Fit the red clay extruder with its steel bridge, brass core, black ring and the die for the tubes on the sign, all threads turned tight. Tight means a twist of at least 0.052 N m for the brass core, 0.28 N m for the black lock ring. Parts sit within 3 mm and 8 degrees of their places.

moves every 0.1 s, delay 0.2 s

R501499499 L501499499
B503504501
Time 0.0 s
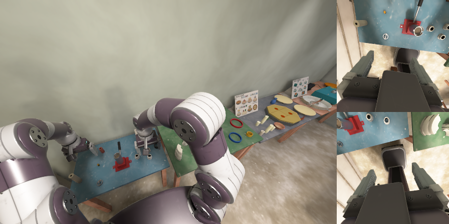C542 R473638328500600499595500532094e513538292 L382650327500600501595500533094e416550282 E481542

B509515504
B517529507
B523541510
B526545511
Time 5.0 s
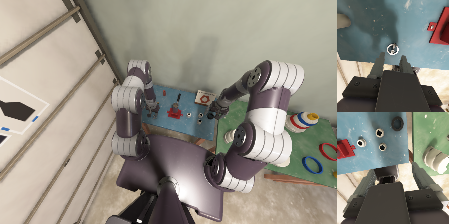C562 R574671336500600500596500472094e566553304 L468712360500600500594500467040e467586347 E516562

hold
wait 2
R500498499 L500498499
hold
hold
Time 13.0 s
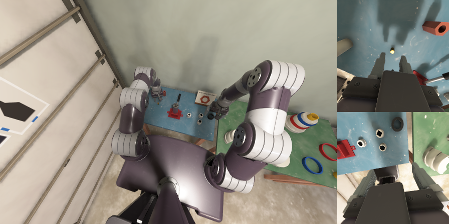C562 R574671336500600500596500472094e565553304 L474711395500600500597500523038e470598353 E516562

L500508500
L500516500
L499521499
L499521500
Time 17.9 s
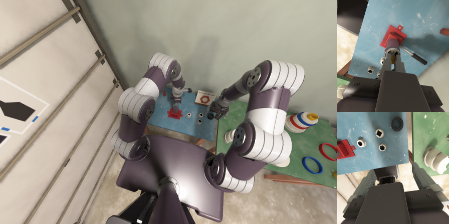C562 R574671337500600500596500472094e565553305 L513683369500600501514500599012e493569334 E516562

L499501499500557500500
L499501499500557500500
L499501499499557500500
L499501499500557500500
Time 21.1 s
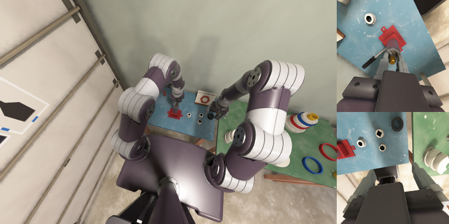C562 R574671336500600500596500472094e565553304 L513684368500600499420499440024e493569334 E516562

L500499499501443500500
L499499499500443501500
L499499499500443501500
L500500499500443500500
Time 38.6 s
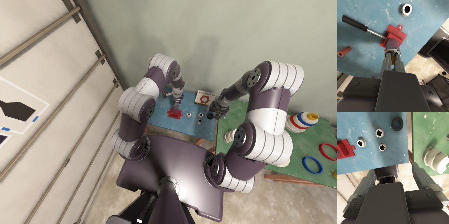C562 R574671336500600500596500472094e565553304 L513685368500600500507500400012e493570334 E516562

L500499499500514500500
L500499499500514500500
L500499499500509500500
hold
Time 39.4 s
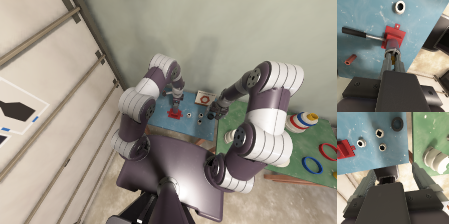C562 R574671336500600500596500472094e565553304 L513685368500600500485500401012e493570334 E516562

hold
hold
R497507501500500500464 L500499499500501500512
R494517504500499500500
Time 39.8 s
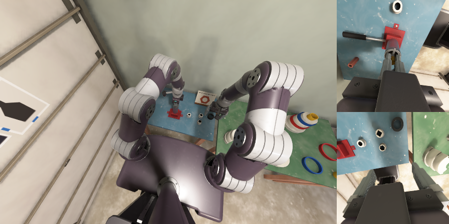C562 R574671336500600500596500472094e565553304 L513685368500600500478500402012e493570334 E516562

R491530508500498500500
R488540511 L500498499
R485547512500498500500 L499491499
R484549513501497500500 L497483499500499500500
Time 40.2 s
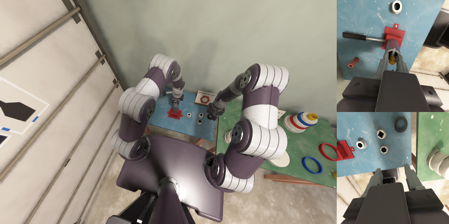C562 R571683340500600499596500474058e564563312 L513685368500600500477500403024e493570334 E516562

R486548511 L486476500500496500500
R488545508501498500500 L473475501500492500500
R492535505 L459482502500487500500
R496524502501499500500 L449490502500484500500
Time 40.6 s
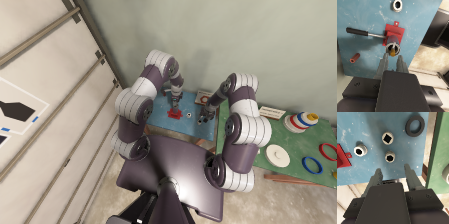C562 R565704345500600499597500477058e561581322 L507676369501600500483500401024e488563332 E516562

R499512500 L444494502500483500500
L443495503500483501500
R500499500 L443496503499482501500
L443496503499482501500
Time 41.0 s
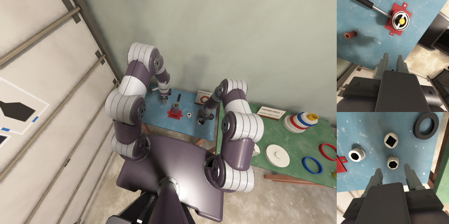C562 R564710345500600500597500478058e561587323 L485673370501600501507501400024e475558332 E516562

L443496502500482501500
L444495502500483501500
L446495503500483501500
L451495503500484501500
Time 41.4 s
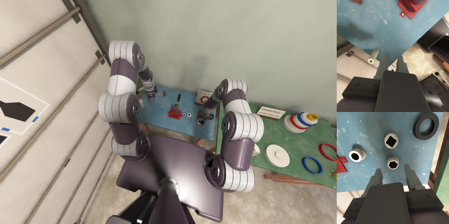C562 R564710346500600500597500478058e561587323 L462672372501600500532500405024e461556332 E516562

L461496502500488501500
L474497501500492501500
L487499500
L496499499500498501500
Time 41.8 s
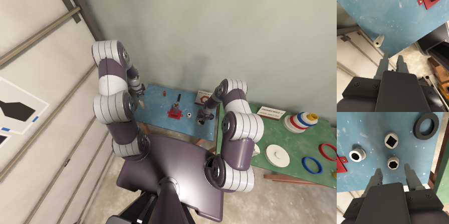C562 R565710346500600500597500478058e562587323 L445670373501600500548500412024e452556332 E516562

hold
L500499499
R500500499
R501506499
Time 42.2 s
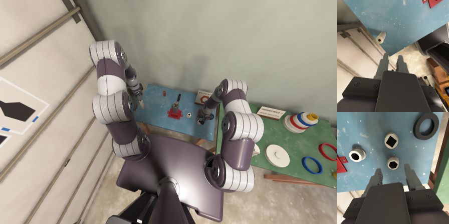C562 R564710346500600500597500478058e561587323 L444670373501600500550500413024e451556332 E516562

R501514500
R501518500
R501518499
R501516498
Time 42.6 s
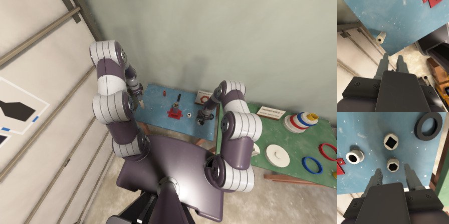C562 R565715346500600500597500478058e562592324 L444670373500600500550500413024e451556332 E516562

R500513499501500501500
R500507499
hold
hold
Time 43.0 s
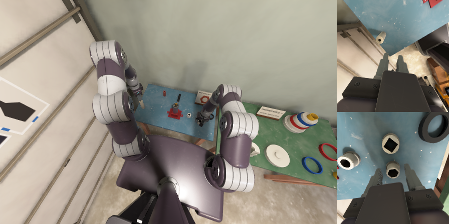C562 R565721346499600500597501478058e562598325 L444670373500600500550500413024e451556332 E516562

R500499499500500500467
hold
hold
hold
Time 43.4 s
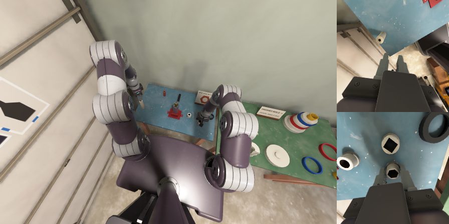C562 R565721346499600500597501478032e562598325 L444670373500600500550500413024e451556332 E516562

R500498499
R500492499500500500492
R500483500
R495472502
R488464504
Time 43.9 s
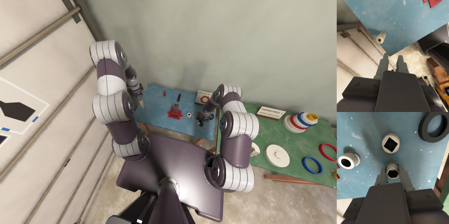C562 R565718346499600500597501478032e562594325 L444670373500600500550500413024e451556332 E516562

R478460508
R471460512500501500500
R467459513
R466459514499501500500
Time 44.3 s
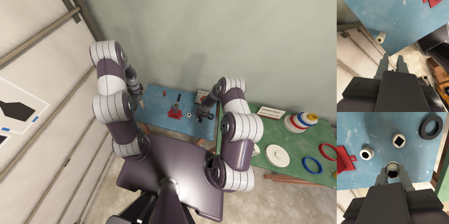C562 R557702349500600501597500477032e555581322 L444670373500600500550500413024e451556332 E516562

R466459513
R467460513500501501500
R467460514
R466461514500501500500
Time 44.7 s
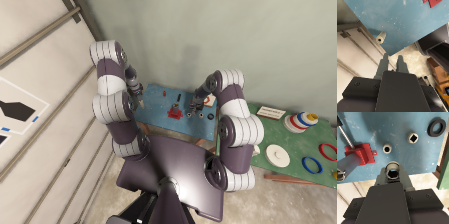C562 R543686355500600500597500476032e546569318 L444670373500600500550500413024e451556332 E516562

R462468515500501500500
R458476517500502501500
R456487518
R459496517
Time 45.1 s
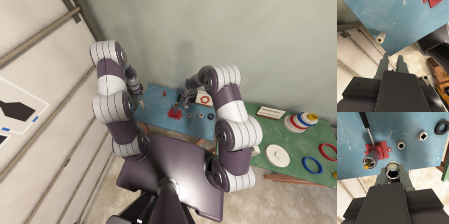C562 R529673361500600501597500474032e540564315 L444670373500600500550500413024e451556332 E516562

R470504511
R483507506
R493505502501501500500
hold
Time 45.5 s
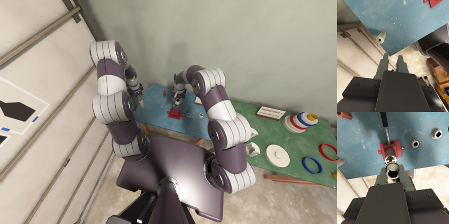C562 R514673367500600500596500474032e531570317 L444670373501600500550500413024e452556332 E516562

R501499499500500500500
R501499499
hold
hold
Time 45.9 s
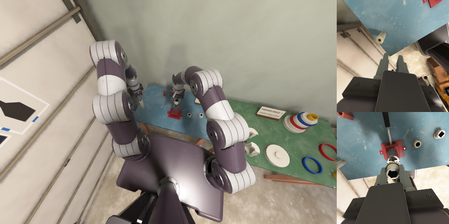C562 R513673367500600500596500473032e530571318 L444670373501600500550500413024e452556332 E516562

hold
hold
R502499498
hold
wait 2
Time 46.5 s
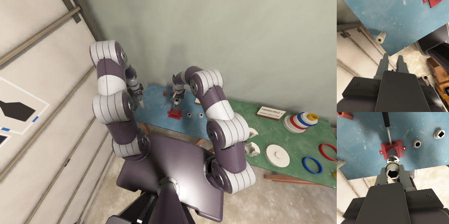C562 R513673367500600500596500473032e530571317 L444670373501600500550500413024e452556332 E516562

R500505498
R500511498
R500516498
R500517498
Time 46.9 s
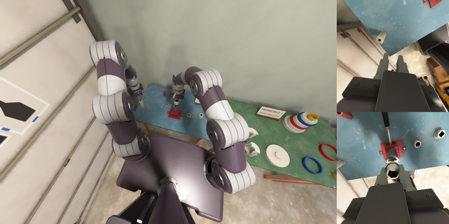C562 R513676367500600500596500473032e530572318 L444670373501600500550500413024e452556332 E516562

R500517498
R501514499
R501511499
R501507499
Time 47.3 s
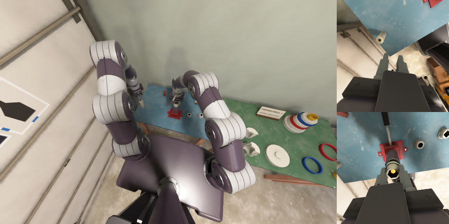C562 R513683367500600500596500473032e529577320 L444670373501600500550500413024e452556332 E516562

hold
hold
hold
R501500498500500500521
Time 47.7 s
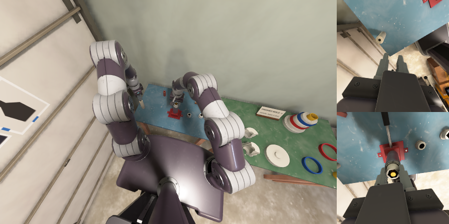C562 R513685367500600500596500473032e529578321 L444670373501600500550500413024e452556332 E516562

R501499498
hold
R500497499
R500490499
R503482499500499500500
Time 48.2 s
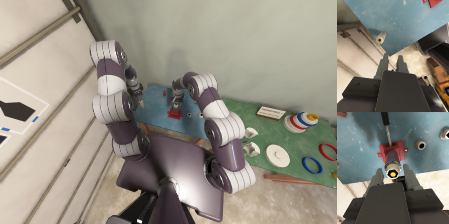C562 R513685367500600500596500473053e529578320 L444670373501600500550500413024e452556332 E516562

R515477498500494500500
R528477496500488500526
R542486494500482500500
R551497494500478500500
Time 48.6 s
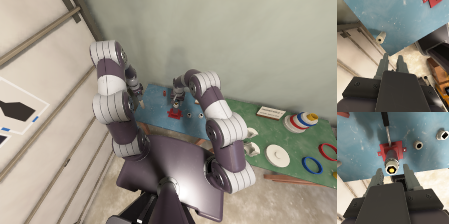C562 R517677366500600500598500479053e533571318 L444670373501600500550500413024e452556332 E516562

R554508494499476500500
R553516494499476499500
R551521494500476499500
R550523494500476499500
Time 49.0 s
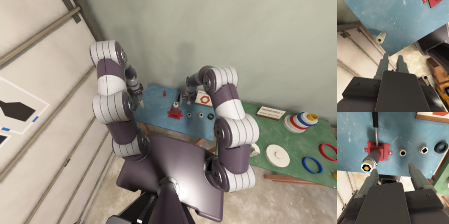C562 R537678365499600500599501511079e545569319 L444670373501600500550500413024e451556332 E516562

R551524494500476500500
R551525494500476500500
R551525494501476499500
R550524494501476499500
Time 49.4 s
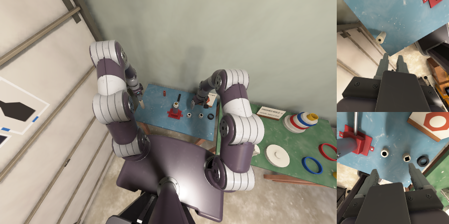C562 R558687363499600499590502544079e558576322 L444670373501600500550500413024e451556332 E516562

R550524494500476499500
R549524494500476499500
R545526495501476499500
R539528496501478499500
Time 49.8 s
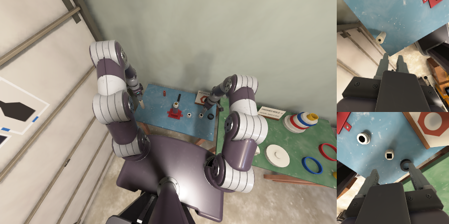C562 R579698361499600499569501572079e571585322 L444670373501600500550500413024e451556332 E516562

R525526497500483499500
R511521498500488499500
R503511499
R500503499501498500500
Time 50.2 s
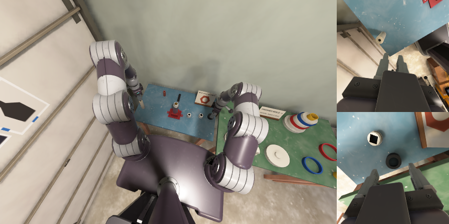C562 R592709359499600499546501589079e578596323 L444670373500600500550500413024e451556332 E516562

hold
hold
hold
hold
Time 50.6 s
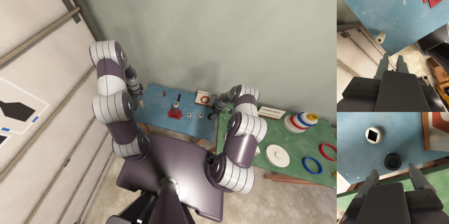C562 R592711359499600500543501590079e579596323 L444670373500600500550500413024e451556332 E516562

R500499500
R499499500
R499499500
hold
hold
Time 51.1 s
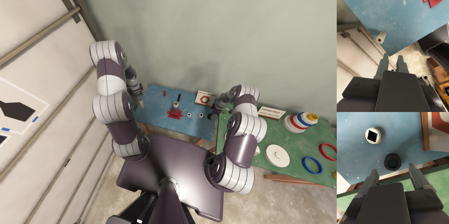C562 R592711360499600500543501590079e579596323 L444670373500600500550500413024e451556332 E516562

R500505499
R500511499
R499516499500500499500
R499518499
R499517499
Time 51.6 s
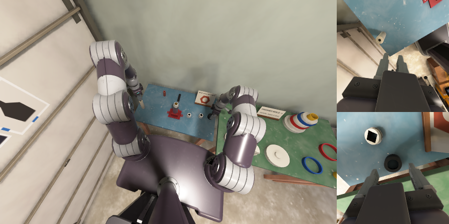C562 R592714360499600500543501590079e579600323 L444670373500600500550500413024e451556332 E516562

R500515499
R500512499
R500510498501500500460
R500505499501500500460
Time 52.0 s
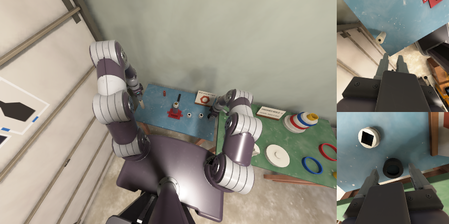C562 R592721360500600499543501590079e578607324 L444670373500600500550500413024e451556332 E516562

R500502499500500500470
hold
R500499499
R500493499
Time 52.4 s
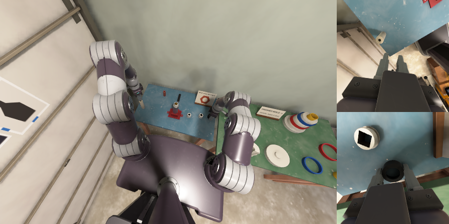C562 R592724360500600500543500590052e579608324 L444670373500600500550500413024e451556332 E516562

R499484500500499500500
R493473500500494500500
R484466501500488500500
R472465503500479500500
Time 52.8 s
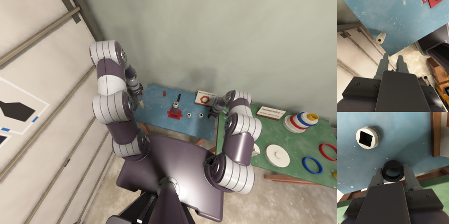C562 R591719360500600500541500591052e578602323 L444670373500600500550500413024e451556332 E516562

R463468503500471500500
R459470503499468500500
R458470503499467501500
R457469504499467501500
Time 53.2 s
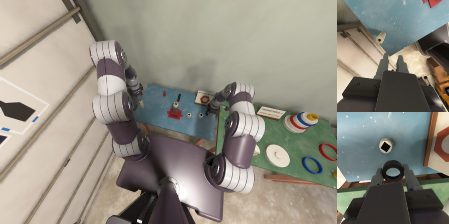C562 R579706361501600501510499600052e568589324 L444670373500600500550500413024e451556332 E516562

R457469504500467501500
R457470503500467501500
R458470503499467500500
R458470504499467500500
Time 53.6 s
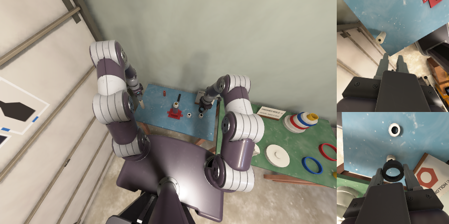C562 R561693362501600501463500593052e556578322 L444670373500600500550500413024e451556332 E516562

R458470503500467501500
R457470503500467501500
R456471504500466501500
R455478504499466500500
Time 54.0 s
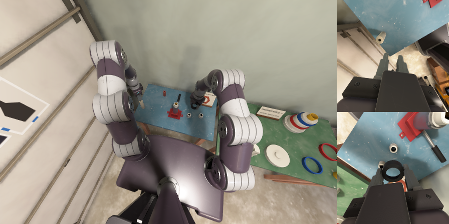C562 R544681364501600501424500565052e546570319 L444670373500600500550500413024e451556332 E516562

R452484504500466500500
R453492504500468501500
R457498504500472501500
R470503502500478501500
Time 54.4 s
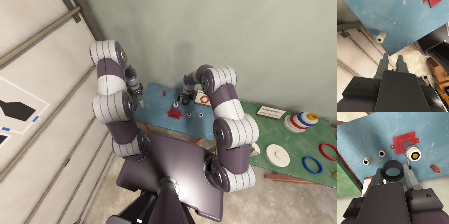C562 R524673366501600500402501521052e535568317 L444670373500600500550500413024e451556332 E516562

R482506500500484501500
R493505500500492501500
hold
hold
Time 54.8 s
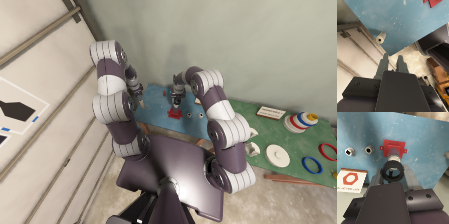C562 R513675367500600500400500492052e530572318 L444670373501600500550500413024e452556332 E516562

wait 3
R501499498
R502499498
hold
hold
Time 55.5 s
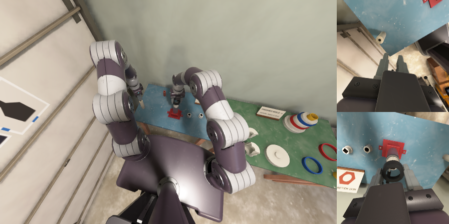C562 R513675367500600500400500492052e530572318 L444670373501600500550500413024e452556332 E516562

hold
R500505498
R499512497
R499518497
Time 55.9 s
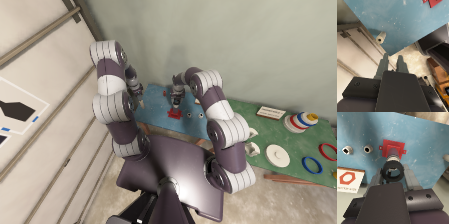C562 R513676367500600500400500492052e530572318 L444670373501600500550500413024e452556332 E516562

R500519498
R501515499
R501510499
R501508499
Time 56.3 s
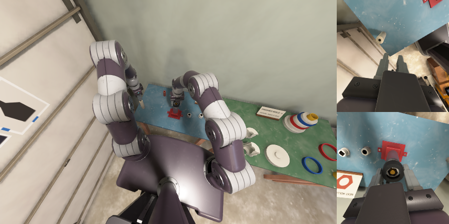C562 R513683367500600500400500492052e529578320 L444670373501600500550500413024e452556332 E516562

R501507499
R501506499
R501505498
R500503498
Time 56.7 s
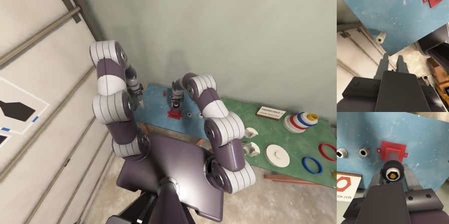C562 R513687367500600500400500492052e529580321 L444670373501600500550500413024e452556332 E516562

hold
hold
R500500498500523500500
R500500498500546500500
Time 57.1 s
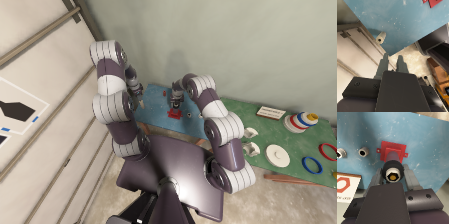C562 R513688367500600500400500492052e529581321 L444670373500600500550500413024e451556332 E516562

R500500498500556500500
R500500498500556500500
R500500498500557500500
R500500498500557500500
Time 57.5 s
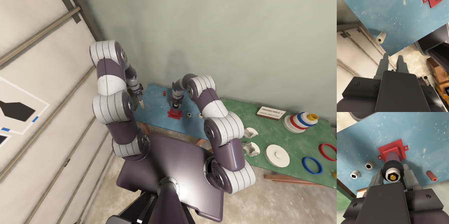C562 R513688367500600500420500560052e529581321 L444670373501600500550500413024e451556332 E516562

R500500498500557500500
R500500498500557500500
R500500498500558500500
R500500499500557500500
